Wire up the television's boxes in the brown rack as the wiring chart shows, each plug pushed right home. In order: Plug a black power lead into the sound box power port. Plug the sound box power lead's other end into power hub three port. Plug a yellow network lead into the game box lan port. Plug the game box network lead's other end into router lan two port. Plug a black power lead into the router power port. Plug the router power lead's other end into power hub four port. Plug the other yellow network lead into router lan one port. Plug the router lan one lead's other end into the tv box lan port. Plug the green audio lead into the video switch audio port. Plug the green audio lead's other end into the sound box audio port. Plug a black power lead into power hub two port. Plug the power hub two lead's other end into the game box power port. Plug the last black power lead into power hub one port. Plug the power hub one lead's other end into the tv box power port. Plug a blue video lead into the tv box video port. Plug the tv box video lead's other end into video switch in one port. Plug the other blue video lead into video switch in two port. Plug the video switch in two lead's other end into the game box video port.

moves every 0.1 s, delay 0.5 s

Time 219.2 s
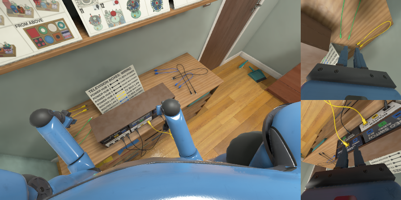C559 R517666328496592539401500489021e552654245 L385669313489594533411476539022e436654241

hold
hold
R494499500500496501500 L496505508500503500500
R485499501501492502500 L491511519500507501500
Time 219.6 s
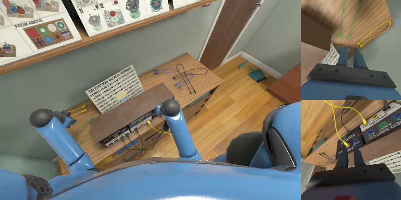C559 R517666328496592539401500489021e552654245 L384668313489594534411475539022e435654240

R476498502501489503500 L485517529500511501500
R469497502501485503500 L481522536500513501500
R461496502502483504500 L480526541500515501500
R455495500503482506500 L481529544500517502500
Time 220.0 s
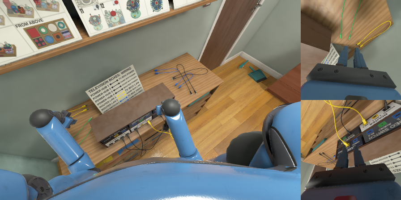C559 R515666328494592539401500486021e551654246 L384669315490593534412475541022e434654242

R449494497503482507500 L485532544500517502500
R444494495503483507500 L490534542500515502500
R443495493503487508500 L496533536500512502500
R445496490502491508500 L500532529501509502500
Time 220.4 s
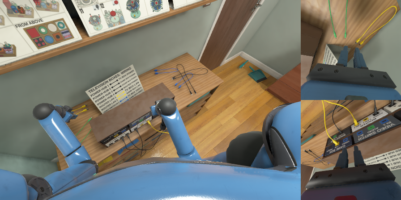C559 R502665328482591538406496466021e550654249 L376679330495594535422475557022e427651251

R451497488502494506500 L504528520501507502500
R459497488501496505500 L506523514500505501500
R469498490500498505500 L506517509500503501500
R478498493500499504500 L505512506500502501500
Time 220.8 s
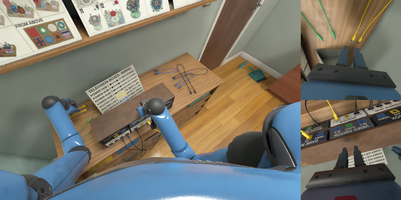C559 R479663326464586536418489444021e545654255 L372694347501594534438474574022e419645263

R489499496 L503507503
hold
hold
hold
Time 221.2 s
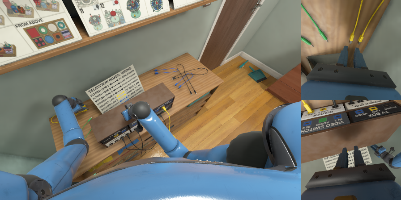C559 R460662322455583535423484439021e540654258 L373704355502594534444473579022e417642269

hold
R500500499
R501500499
R501500500
hold
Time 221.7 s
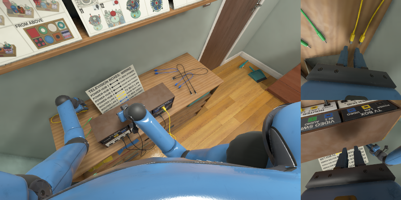C559 R457661321454582534423483439021e539653258 L374706355502594534445472579022e417642269

hold
L498511502500505500500
L496522504500509500500
L495523505500506500500
L496519504
L498513503
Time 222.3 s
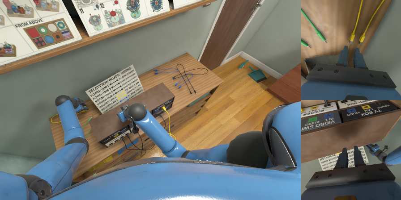C559 R458662321454582534423482439021e539653258 L374706355502594534445472579022e417642269

L499507501500500501500
L500503500
hold
hold
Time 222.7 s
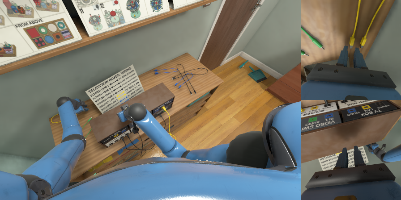C559 R458662321454582534423483439021e539653258 L373715357505594534452473583022e413638274

L500501500500500500479
hold
hold
hold
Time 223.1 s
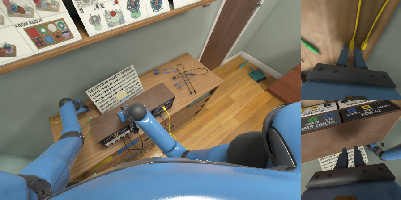C559 R457662321454582534423482439021e539654258 L372718358504594534452472583021e412637276

hold
hold
hold
hold
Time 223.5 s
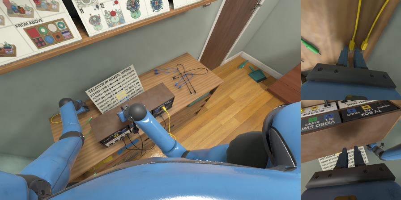C559 R458662321454582534423482439021e539654258 L372718358504594534452472584018e413637276

R500500500500500500508 L500492499
L501482497500500499500
L501471492500497498500
L502464486499492496500
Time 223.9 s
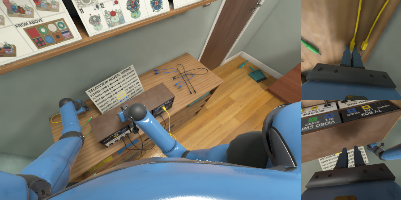C559 R458662321454582534423483439021e539653258 L372718358504594534452472583010e413637275

L502460479497484492500
L501458473496478489500
L501461470495475488500
R499500500 L502467471494474488500
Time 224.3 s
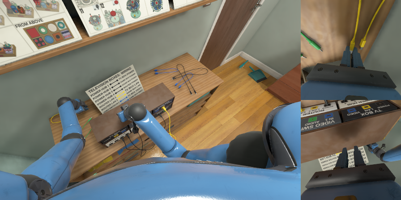C559 R458662321454582534423482439021e539653258 L372711356505594534450473583010e415640271

R496501499500499501500 L503472472495473488500
R492502497498497502500 L504474472496472488500
R486504495496495503500 L506478472497472489500
R479505493495493504500 L508481473498472490500
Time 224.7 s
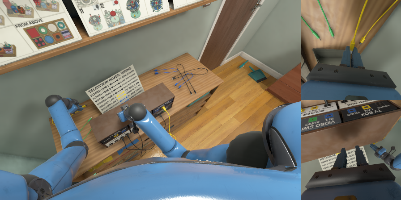C559 R458662321454582534423482439029e539654258 L373693345508595531425485564010e417644264

R473506491493491506500 L510483475500472490500
R469507489491490508500 L512485476502473489500
R466505487489490509500 L514487478503473489500
R463503486488489511500 L516487480504473490500
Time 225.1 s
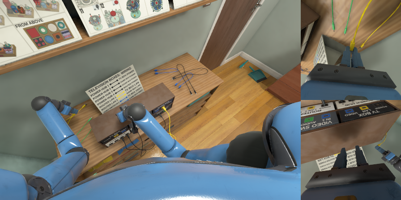C559 R454663319450582530426479436029e538653259 L375681333511595530404502529010e419647258

R462499485487489513500 L517486481506473490500
R462496485485490514500 L518485482507474489500
R463492487484491514500 L519484483508475488500
R465488489484492515500 L519484485508477488500
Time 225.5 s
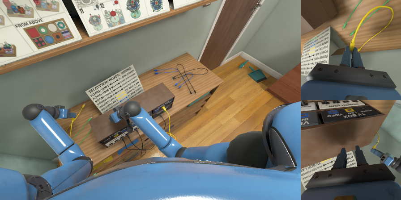C559 R441666315439578512439463430029e534652262 L380675322512592537402518488010e426651249

R470486493486495514500 L517485488508480489500
R477486496488497512500 L515486490507483491500
R483488498490498509500 L512488492505487493500
R488491500492499507500 L509490494503491494500
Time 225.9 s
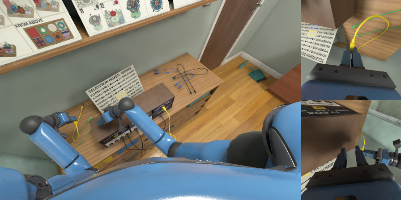C559 R424664309425564485459438433029e527650268 L388668314509586551419536454010e436654237

R493494501 L504494497502495496500
L501499499
hold
hold
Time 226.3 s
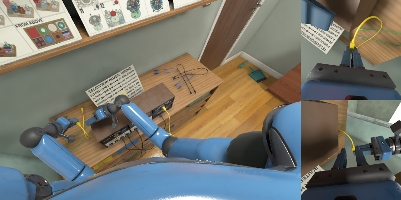C559 R413659306416546470476420445029e522647273 L394662309505579561439551439010e445654230

R490505496499499500500
R480510493499499499500
R478510492499500499500
R482508493
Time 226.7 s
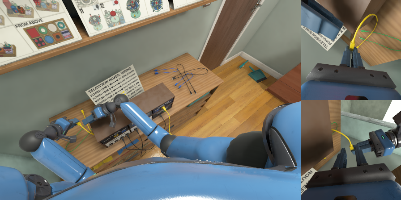C559 R411658307415542468478418448029e521647274 L395661309505578563444554437010e447654228

R488506495
R493504497
R497502499
hold
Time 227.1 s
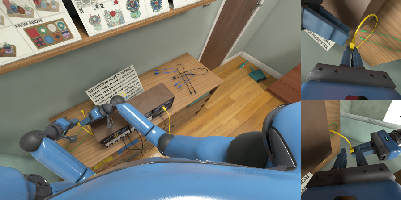C559 R404661304416542467478417449029e517645275 L395661309505578562444554437010e447654228

hold
R500499500500500500471
hold
hold
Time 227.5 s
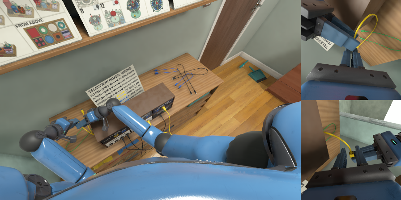C559 R401663303416542467478417449029e515644275 L395661309505578563444554437010e447654229

hold
hold
hold
hold
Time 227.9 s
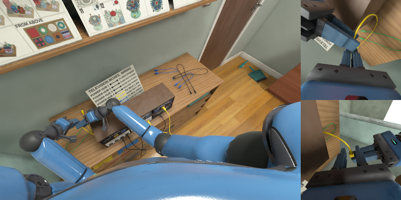C559 R401663303416542467478417449021e515644275 L395661309505578562444554437010e447654228

hold
L500499500500500500514
hold
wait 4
L500500499
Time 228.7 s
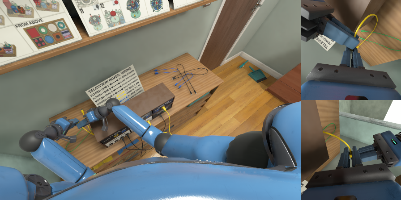C559 R401663303416542467478417449013e515644275 L395660309505578563444554437010e447654229

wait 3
L500497498
L500492494
L499486489
L499481484
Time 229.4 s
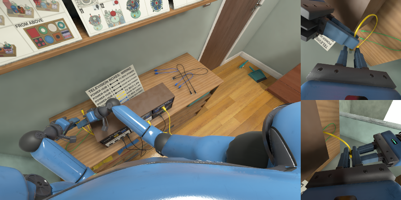C559 R401663303416542467478417449013e515644275 L395660308505578563444554437024e447654229

R500500499 L499483486
hold
L500498499
hold
hold
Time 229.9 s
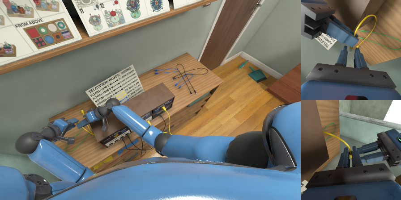C559 R401663303416542467478417449013e515644275 L395656305505578563444554437024e446654229

R505501505503503497500 L500498498500500500497
R510503509506506493500 L498497498
R514505515508510489500 L491500501498500501507
R517505520508515487500 L482508507496501503500
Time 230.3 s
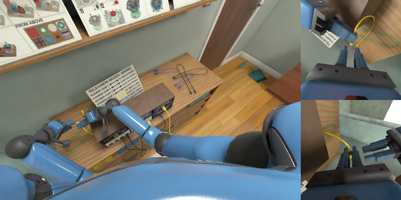C559 R400663303416542467478417449013e515644275 L395653302505578563444554437024e445654230

R517504523506518488500 L470519518493502504500
R516505522504520489500 L461527527491502505500
R513504520502519492500 L459531533490503507500
R511502517501517494500 L462533536489504508500
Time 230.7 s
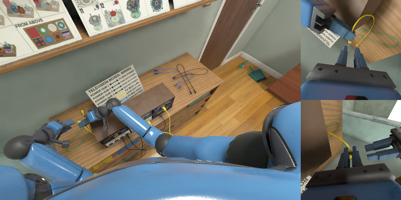C559 R403664306417550475469422446013e517645273 L394652302505578562444554437021e444654231

R510500514501514496500 L467534538490503509500
R508499510501511497500 L472535539492503509500
R507499507501509498500 L478538540494504510500
R505499506500506499500 L482540541495505511500
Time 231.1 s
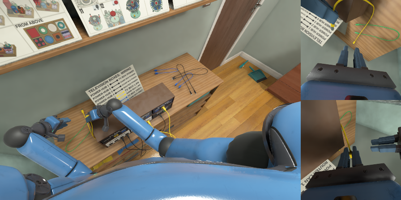C559 R411666315424565502442434452013e520647270 L380661311502585553439543434021e432653240

R503500504500504500500 L488542541496505511500
L494542539497506511500
R501500500500501500500 L499539533498506511500
R501499500 L503533526499506510500
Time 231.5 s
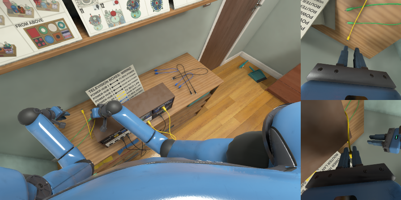C559 R415666321430569517430438465013e520648268 L366677328494591541431525433021e423650252

L505525520499506508500
R500499500 L504518515500505506500
L503510507
hold
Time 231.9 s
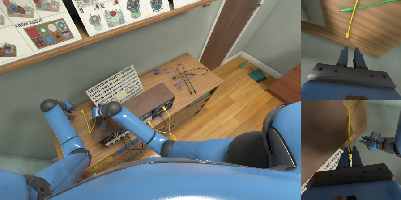C559 R416666322431569521428438468013e521648268 L362695345483592536422509438021e421646261

L500500500500500501500
hold
hold
L502511498501500499503
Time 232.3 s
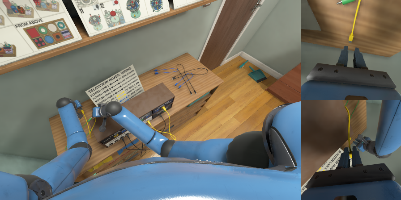C559 R416666322431569521428438469013e520648268 L363706353476590536417500444021e421645265

L503522496
L502525496
L501521499
L501514500
